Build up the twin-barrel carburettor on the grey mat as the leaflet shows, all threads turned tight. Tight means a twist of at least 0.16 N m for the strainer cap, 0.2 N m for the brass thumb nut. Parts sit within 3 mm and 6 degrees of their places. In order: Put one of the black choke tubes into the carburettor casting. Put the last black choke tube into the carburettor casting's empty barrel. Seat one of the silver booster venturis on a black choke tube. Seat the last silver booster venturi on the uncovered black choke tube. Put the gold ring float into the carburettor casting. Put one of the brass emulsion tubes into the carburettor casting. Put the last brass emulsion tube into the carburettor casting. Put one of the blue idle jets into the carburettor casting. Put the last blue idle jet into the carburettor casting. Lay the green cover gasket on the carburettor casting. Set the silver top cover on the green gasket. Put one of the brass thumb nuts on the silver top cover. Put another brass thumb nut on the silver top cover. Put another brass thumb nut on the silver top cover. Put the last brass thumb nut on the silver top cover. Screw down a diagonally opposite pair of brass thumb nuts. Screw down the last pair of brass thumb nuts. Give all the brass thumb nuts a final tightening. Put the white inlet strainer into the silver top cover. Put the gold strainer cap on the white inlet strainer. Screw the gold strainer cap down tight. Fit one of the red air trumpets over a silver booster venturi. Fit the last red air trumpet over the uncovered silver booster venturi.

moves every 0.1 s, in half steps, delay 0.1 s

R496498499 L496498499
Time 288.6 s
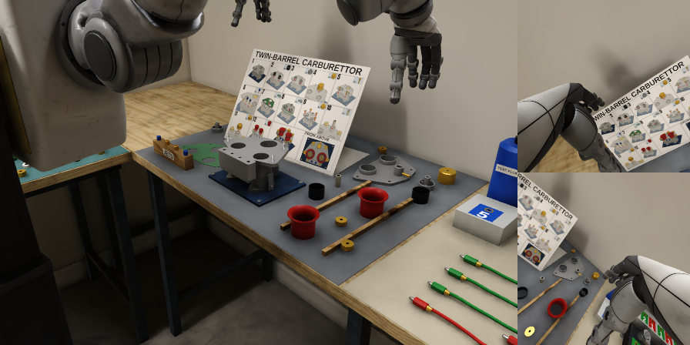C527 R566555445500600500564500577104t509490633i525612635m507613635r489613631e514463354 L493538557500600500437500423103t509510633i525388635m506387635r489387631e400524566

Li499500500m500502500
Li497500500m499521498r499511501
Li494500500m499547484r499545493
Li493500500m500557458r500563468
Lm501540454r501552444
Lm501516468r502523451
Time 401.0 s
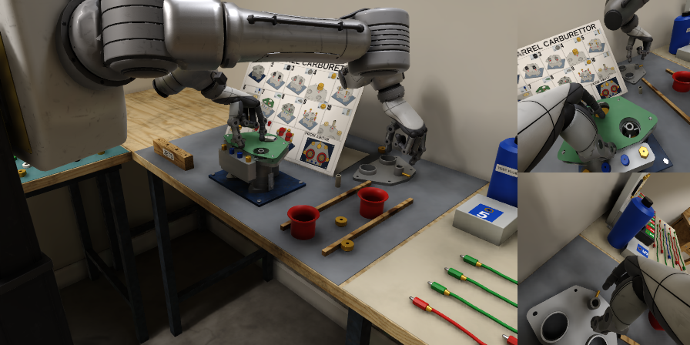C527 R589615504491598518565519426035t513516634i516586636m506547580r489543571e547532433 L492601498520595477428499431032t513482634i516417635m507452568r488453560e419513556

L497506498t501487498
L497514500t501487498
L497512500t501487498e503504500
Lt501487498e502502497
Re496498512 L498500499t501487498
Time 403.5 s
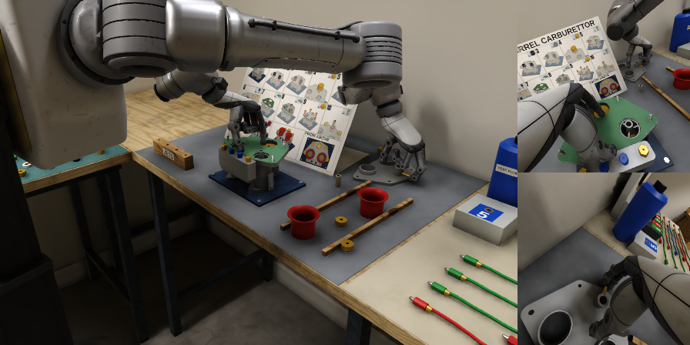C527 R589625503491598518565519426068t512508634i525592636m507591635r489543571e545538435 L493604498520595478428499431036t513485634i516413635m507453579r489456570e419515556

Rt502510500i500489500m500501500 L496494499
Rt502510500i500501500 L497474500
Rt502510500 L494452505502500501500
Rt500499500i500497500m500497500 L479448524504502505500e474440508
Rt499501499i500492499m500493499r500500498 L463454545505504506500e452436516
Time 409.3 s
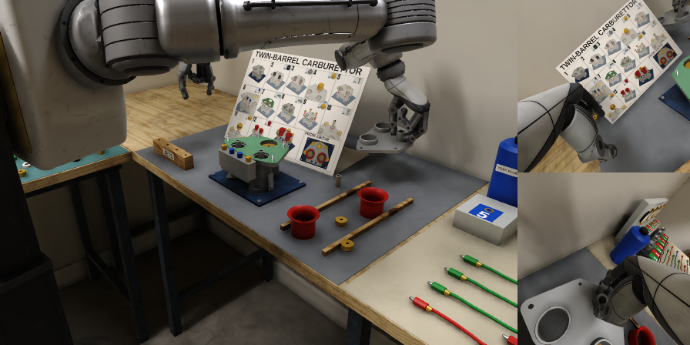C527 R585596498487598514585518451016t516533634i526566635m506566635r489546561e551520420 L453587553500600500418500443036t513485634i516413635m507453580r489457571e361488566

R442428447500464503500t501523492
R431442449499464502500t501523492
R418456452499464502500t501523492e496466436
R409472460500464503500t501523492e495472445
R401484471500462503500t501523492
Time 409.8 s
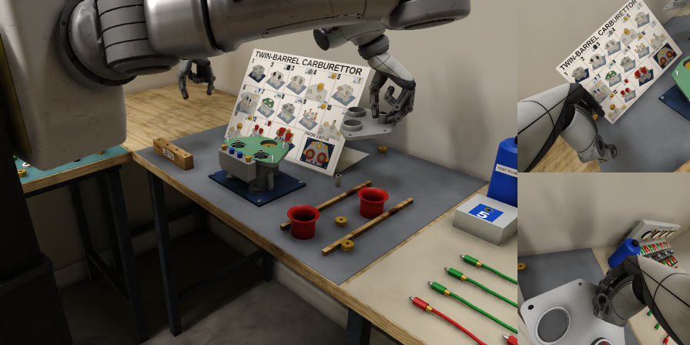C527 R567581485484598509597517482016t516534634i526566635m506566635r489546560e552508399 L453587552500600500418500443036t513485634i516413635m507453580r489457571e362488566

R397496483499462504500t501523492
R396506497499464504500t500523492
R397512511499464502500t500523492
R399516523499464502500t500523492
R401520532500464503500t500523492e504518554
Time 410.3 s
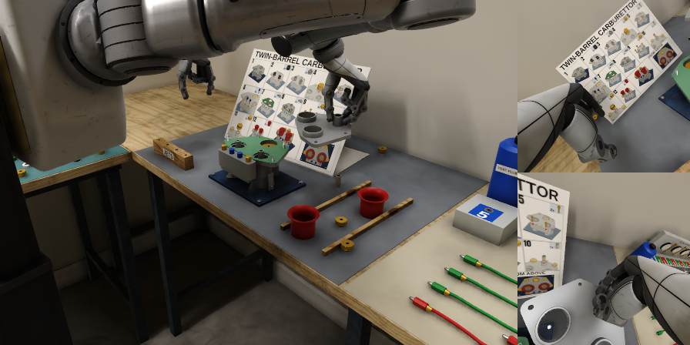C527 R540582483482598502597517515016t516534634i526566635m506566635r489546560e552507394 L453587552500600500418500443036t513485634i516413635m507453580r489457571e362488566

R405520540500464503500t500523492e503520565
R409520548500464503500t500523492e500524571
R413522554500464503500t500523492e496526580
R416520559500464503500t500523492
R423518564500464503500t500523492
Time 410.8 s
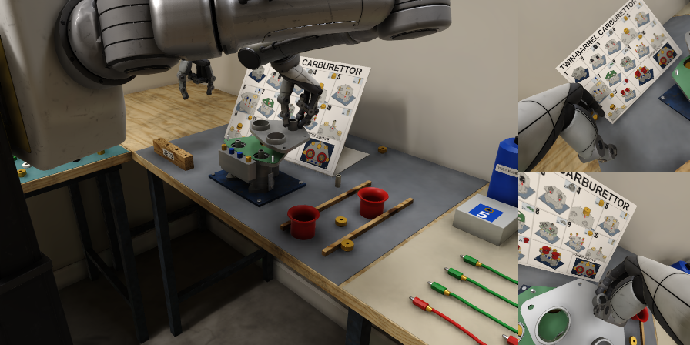C527 R516589496482598495586518547016t516534634i526566635m506566635r489546560e552514412 L453586553500600500418500443036t513485634i516413635m507453580r489457571e362488566

R436522557499468502500t500522492
R454518543500478500500t500522492
R475514526502488501500t500523492
R491508508t500522492
R498502499502498501500t499522492
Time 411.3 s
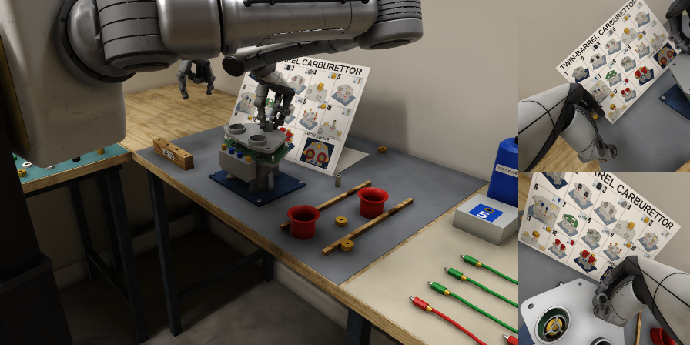C527 R503595508483598491574519564016t516534634i526566635m506566635r489546560e549520429 L452587553500600500418500443036t513485634i516413635m507453580r489457571e362488566

R500498497t499522492
R500498497t499522492
Rt499522492
Rt499522492
Rt499522492
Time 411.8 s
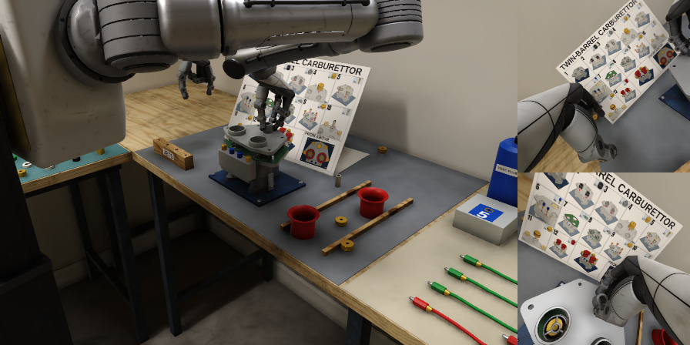C527 R503595508483598492574519565016t516534634i526566635m506566635r489546560e549521428 L452587553500600500418500443036t513485634i516413635m507453580r489457571e362488566

R500496497499500502500t499522492
Rt499522492
Rt499522492
R498496499500496500500t499522492
R500498497496490499500t499522492
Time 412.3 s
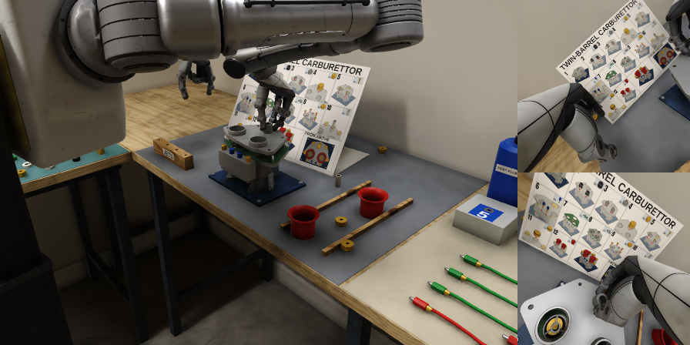C527 R503595508482598491574519565016t516534634i526566635m506566635r489546560e549521428 L452587553500600500418500443036t513485634i516413635m507453580r489457571e362488566

R501500496496490499500t499522492
Rt498522492
R500498497t498522492
R500500497t498522492
R500502497t498522492
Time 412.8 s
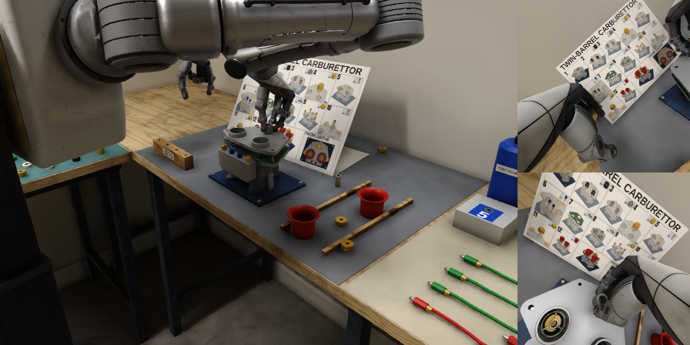C527 R504596507484598488570520568016t516534634i526566635m506566635r489546560e549521428 L453587553500600500418500443036t513485634i516413635m507453580r489457571e362488566

R498502499t498522492
R498502499t498522492
R500504497t498522492
R500504497t498522492
Rt498522492
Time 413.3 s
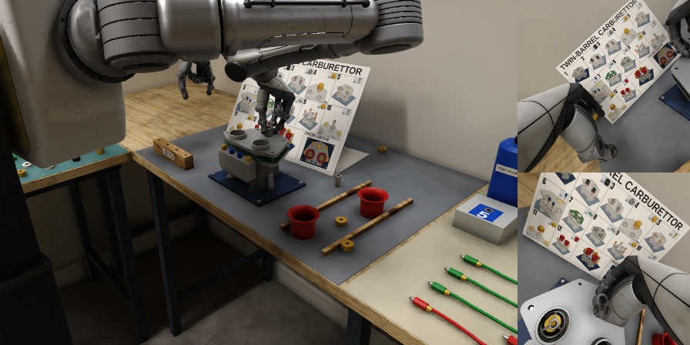C527 R504598507484598488570520568016t516534634i526566635m506566635r489546560e549522428 L452587553500600500418500443036t513485634i516413635m507453580r489457571e362488566

Rt498522492
Rt498522492
Rt498522492
R497500498t498522492
R497506498t497522492
R498510499t497522492
R498506499t497522492
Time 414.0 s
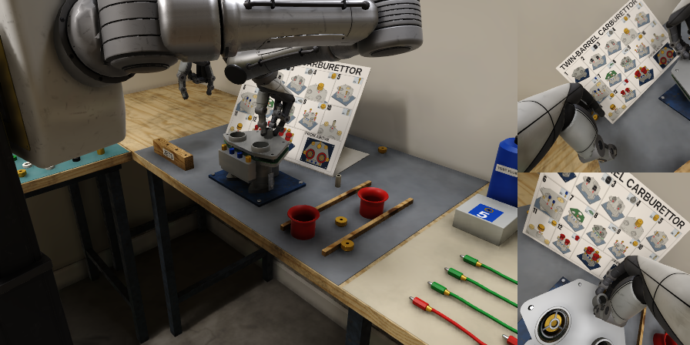C527 R504599507484598488570520568016t516534634i526566635m506566635r489546560e549523428 L452587553500600500418500443036t513485634i516413635m507453580r489457571e362488566

R500500497t497522492
Rt497522492
Rt497522492
R498496499t497522492
Rt497522492
R498498499t498511497i499494499m500495498
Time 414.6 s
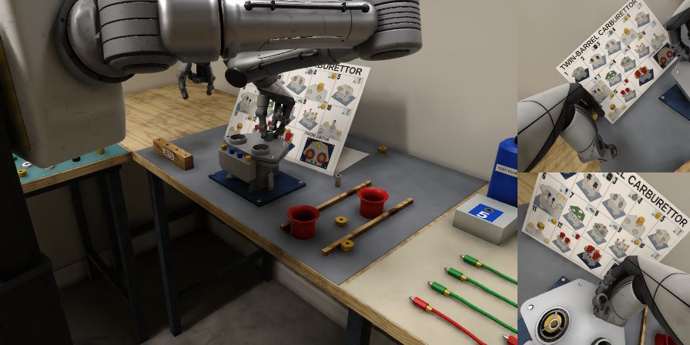C527 R504601507484598488570520568016t516534634i526566635m506566635r489546560e549524428 L452587553500600500418500443036t513485634i516413635m507453580r489457571e362488566

Rt500501500i500499500m500499500
Rt500499500i500501500m500501500
hold
Rt500500499i500501499m500501499
Rt500499500m500501500
Rt499496500i500505500m500505500r500500501
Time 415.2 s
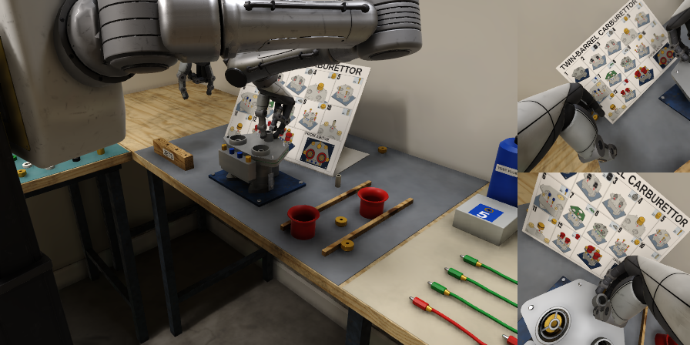C527 R504601507483598488570520568020t515532634i527568636m506568635r489546560e549524428 L452587553500600500418500443036t513485634i516413635m507453580r489457571e362488566

Rt499493500i499508500m500507500r500498505
R500490497t499495500i499506500m500507500r500497507
R498474499t500498500m501506500r500497507
R509460495501496498500m501502500r500499506
R530456488504492495500m500499500
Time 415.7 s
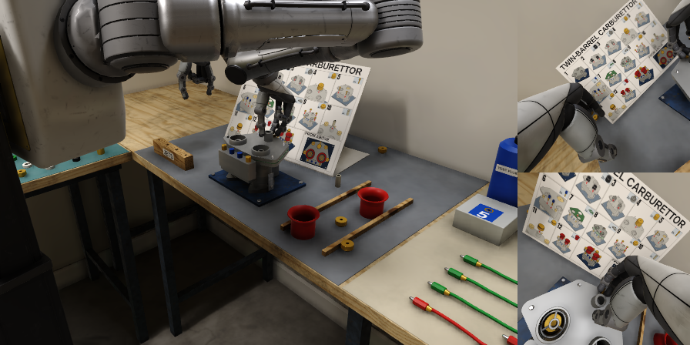C527 R504598507483598488570520568034t514525634i526575635m507576635r489543567e549523428 L453587553500600500418500443036t513485634i516413635m507453580r489457571e362488566

R558466481506484492500e511468443
R585484472507476491500r500500501e514476417
R601496467509474489500e513486401
R607500467510472487500e509490401
R606502468510472487500e503492408
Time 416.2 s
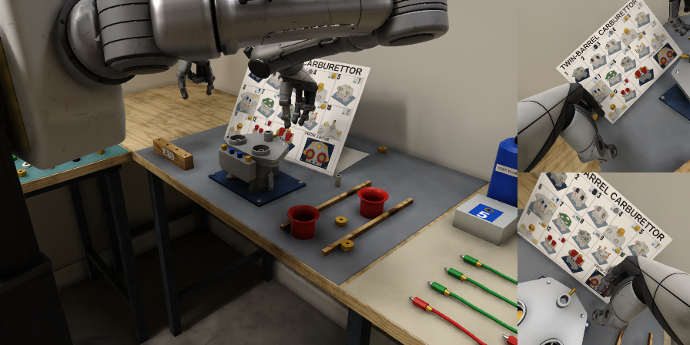C527 R521592502492599492559511580033t514526634i526575635m507575635r489543571e553515410 L452587553500600500418500443036t513485634i516413635m507453580r489457571e362488566

R605502473510472487500e499488420
R606510481510470487500e495494441
R606514494513470487500
R601524510511470489500
R595532528510472487500
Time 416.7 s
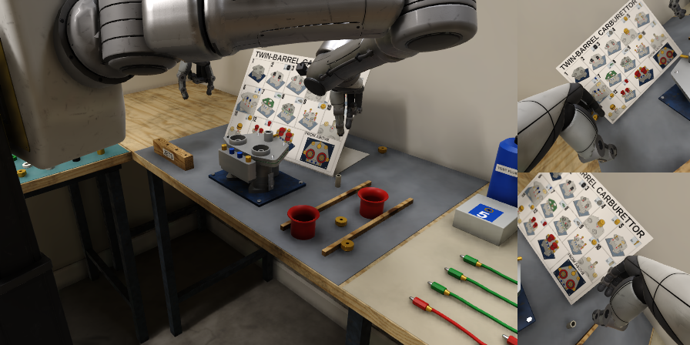C527 R551594497505600501535498594033t514526634i526575635m507575635r489543571e552513390 L452587552500600500418500443036t513485634i516413635m507453580r489457571e362488566

R587540545510474487500
R577546557511476489500
R569546564510476490500
R566550569509476489500
R558548575507480491500
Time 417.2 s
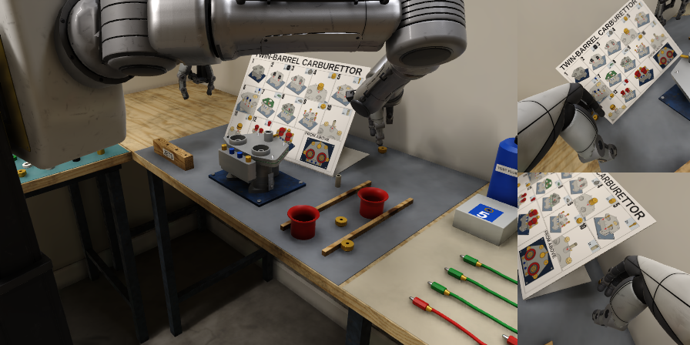C527 R576605509513598511509487599033t514526634i526575635m507575635r489543571e553520401 L453587552500600500418500443036t513485634i516413635m507453580r489457571e362488566

R550548582505488494500
R537540579504494495500
R523528566e469524605
R510514543e476524567
R501504518e486514537
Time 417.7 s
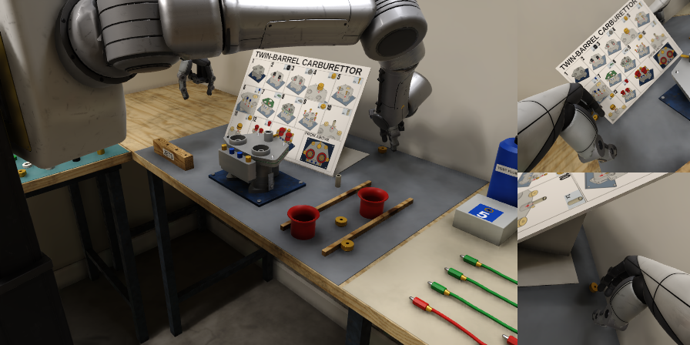C527 R589617529517597517497483599033t514526634i526575635m507575635r489543571e548523431 L453587553500600500418500443036t513485634i516413635m507453580r489457571e362488566

Re493510515
hold
hold
hold
hold
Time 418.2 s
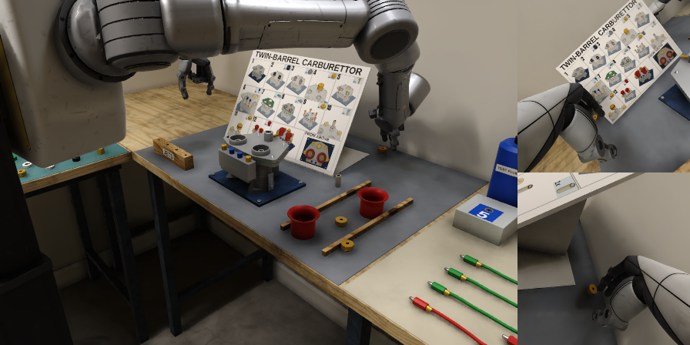C527 R590618531517597517497483599033t514526634i526575635m507575635r489543571e547525434 L453587552500600500418500443036t513485634i516413635m507453580r489457571e362488566

R494498498
R494498498
hold
hold
Rt500499500i500502500
Rt498492502i498511503m499492496
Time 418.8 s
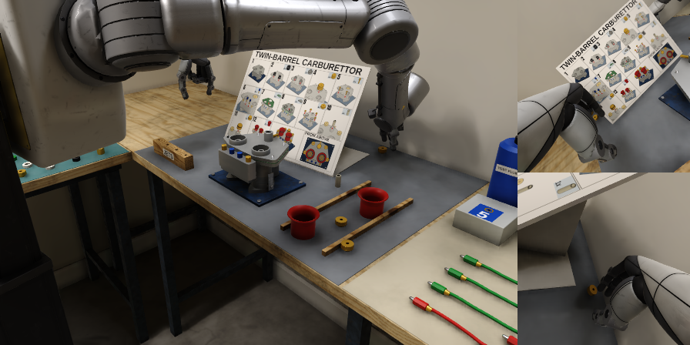C527 R589618532517597517498483599033t514526634i526575635m507575635r489543571e547525434 L453587553500600500418500443036t513485634i516413635m507453580r489457571e362488566

Rt497479502i496524502m499480477
Rt495470500i492530499m500473457
Rt496474497i494524496m501483456
Ri495512497m501496475
Rm501498491
